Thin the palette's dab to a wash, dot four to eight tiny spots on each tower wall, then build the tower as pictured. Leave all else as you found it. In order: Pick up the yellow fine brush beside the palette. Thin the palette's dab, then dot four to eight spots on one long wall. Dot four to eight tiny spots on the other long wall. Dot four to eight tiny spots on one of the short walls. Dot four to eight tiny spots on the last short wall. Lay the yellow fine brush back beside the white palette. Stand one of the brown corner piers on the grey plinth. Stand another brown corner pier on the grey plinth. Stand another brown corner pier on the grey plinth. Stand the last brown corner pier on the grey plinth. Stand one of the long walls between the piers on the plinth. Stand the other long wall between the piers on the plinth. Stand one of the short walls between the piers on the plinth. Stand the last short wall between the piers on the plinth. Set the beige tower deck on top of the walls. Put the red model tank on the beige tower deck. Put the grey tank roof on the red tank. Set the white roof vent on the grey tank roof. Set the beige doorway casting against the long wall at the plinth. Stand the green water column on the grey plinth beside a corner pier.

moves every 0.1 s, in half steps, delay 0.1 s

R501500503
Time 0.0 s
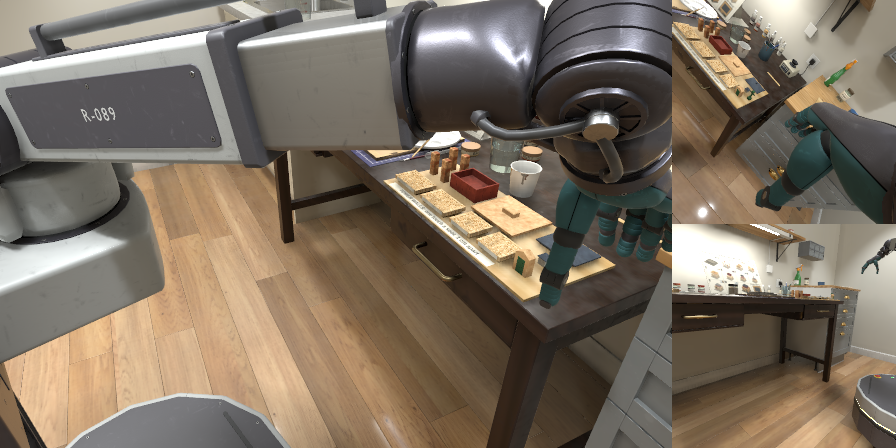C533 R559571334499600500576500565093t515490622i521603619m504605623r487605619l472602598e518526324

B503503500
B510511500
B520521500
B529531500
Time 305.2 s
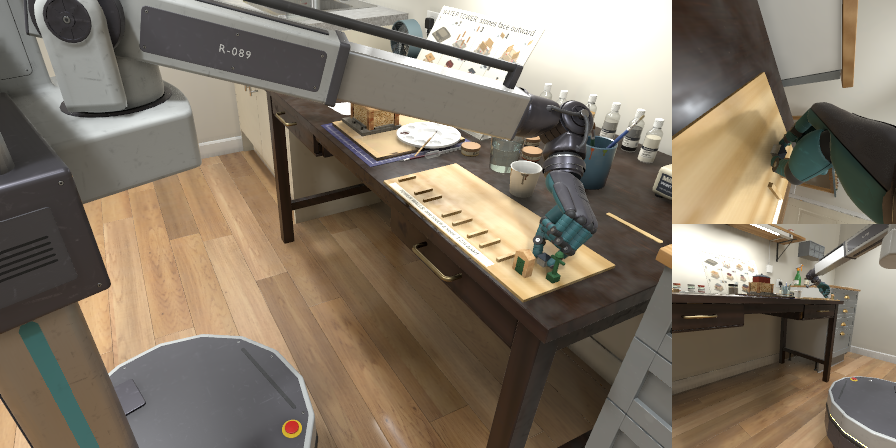C533 R590626411447581475543500410002t515533622i516564622m506536587r491531578l481532570e577577444

Rt501505499i501495499m501498496r500499496l502499496
Rm500499496r500499496l501499497
R499498502r500499496l501500497
R498494504500498500500m500499497
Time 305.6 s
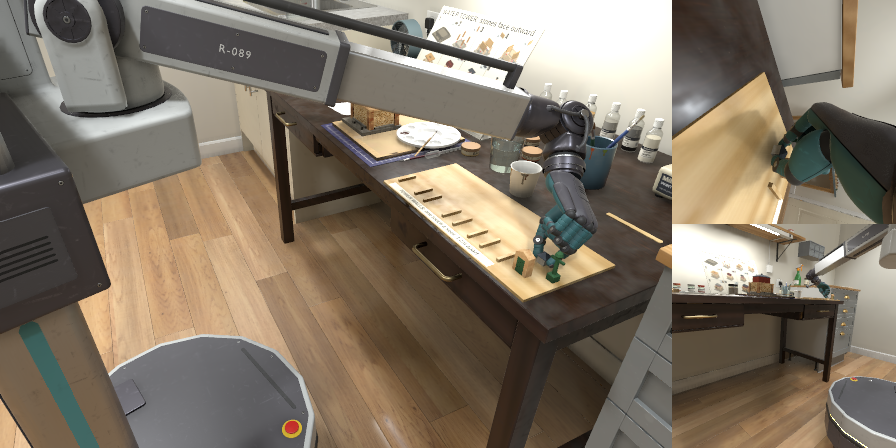C533 R590626411447581475543500410000t515534622i516562622m507534582r492530575l483531566e577577444

R497488512
R489482530500492500500m500500497r500500497l501500499
R479476554500486500500t500505498m500500498
R468472582500478500500m500500498r500500497
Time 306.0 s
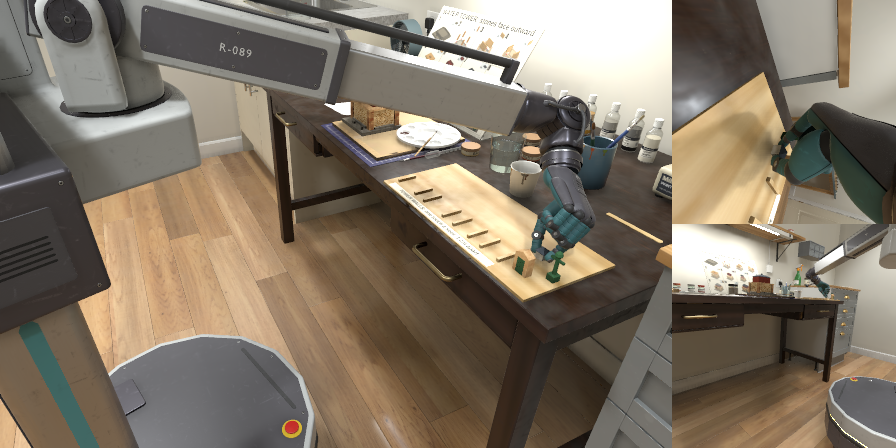C533 R589624414448581473545500411000t516534622i516562622m507533579r492529572l483531564e575575447

R460470605500472500500r500500497l501500499
R452472621500466500500i500495499
R449474628500464500500t501506498m500500498r500500497
R449476628500464500500i501493499r500500497l501500499
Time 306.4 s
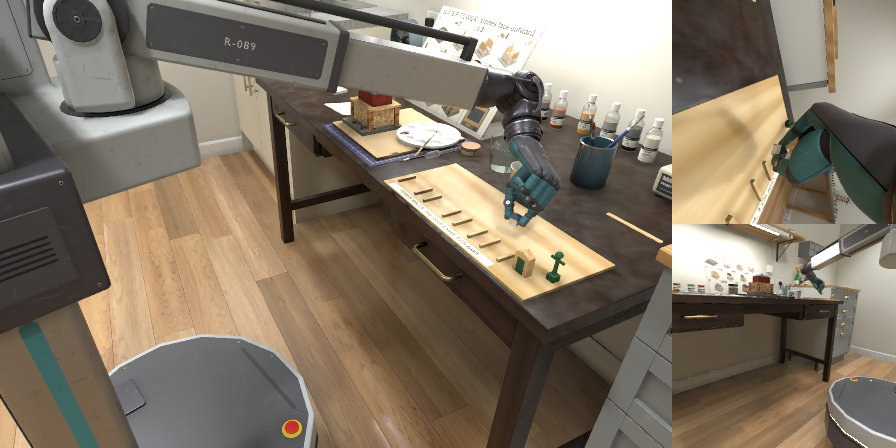C533 R581618434454581463562500422000t515535621i516562622m507534577r492529570l483531562e560569465

R450474631500466500500t501507498m500499497r500500497l501500499
R448476630499466502500r499500497l501500498
R448476630501464503500m500499498r499500497
R448476630502464501500
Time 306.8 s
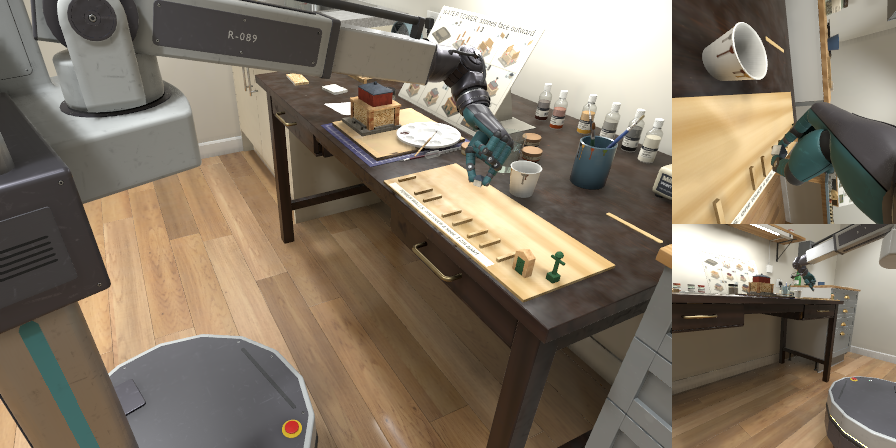C533 R570613461466581452580499440000t515534622i516561622m507533575r492529568l483531560e541564487

R450474631502464501500
R450474629502464501500
R450476629502464501500
R449476628500466500500
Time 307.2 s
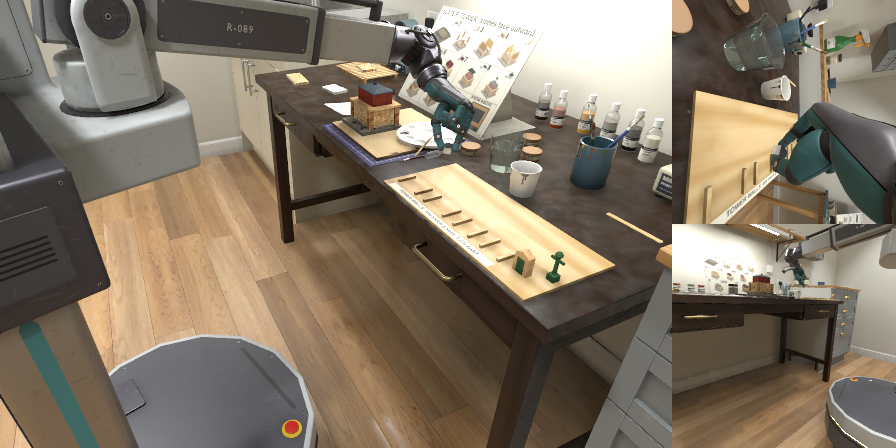C533 R559607488479581445593499464000t515534622i516561622m507532574r492529567l483531559e523559507

R448476630499466502500
R449476628501464503500
R450476631502464501500
R451476627502464501500
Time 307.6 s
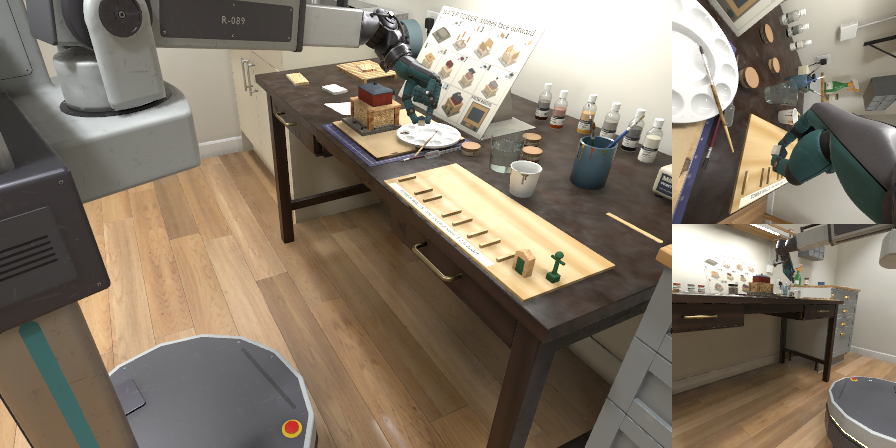C533 R548602514494580441599499489000t515534622i516561622m507532574r492529567l483531559e507555525

R449476628502464501500
R449474628502464501500
R451476627501464503500
R453478623501466503500
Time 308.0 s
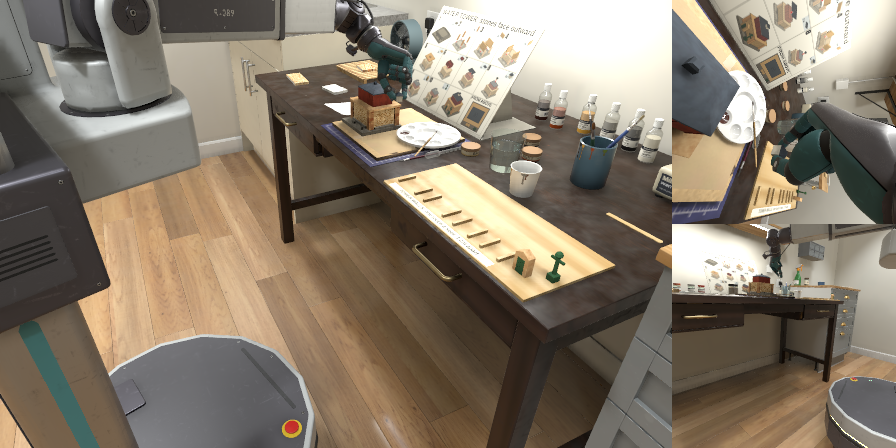C533 R537596541509581441599499515000t515534622i516561622m507532574r492529567l483531559e493551541

R457482614502468501500
R462488595502472501500
R473496571500480500500
R487502542500488500500
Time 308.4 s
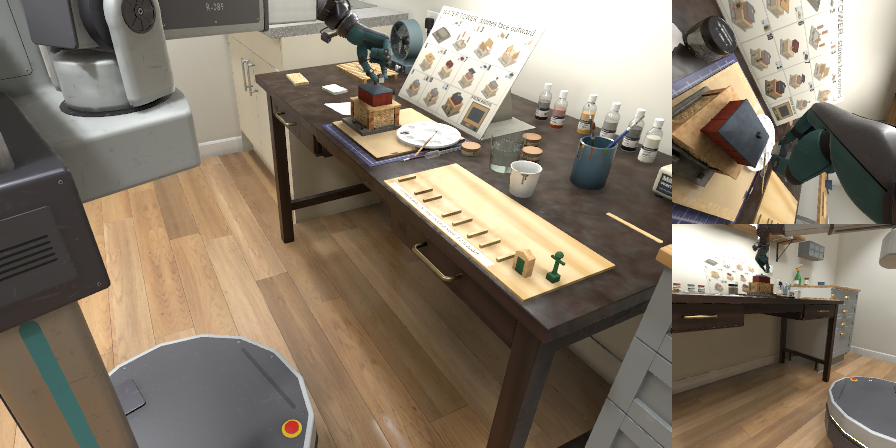C533 R528593565522581445593500537000t515534622i516561622m507532574r492529567l483531559e482547556

R496506520502494501500
hold
R502502501
hold
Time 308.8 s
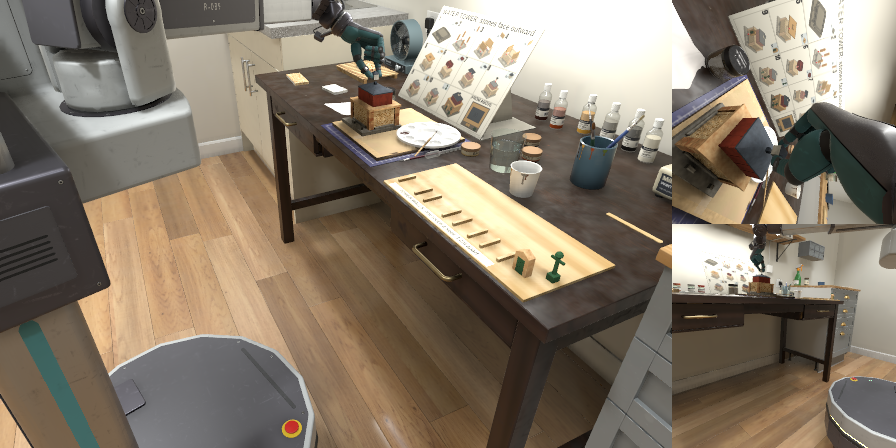C533 R525593571525581447590500543000t515534622i516561622m507532574r492529567l483531559e479548559

hold
hold
Rt502508498i500495499m500500499r500500498
hold
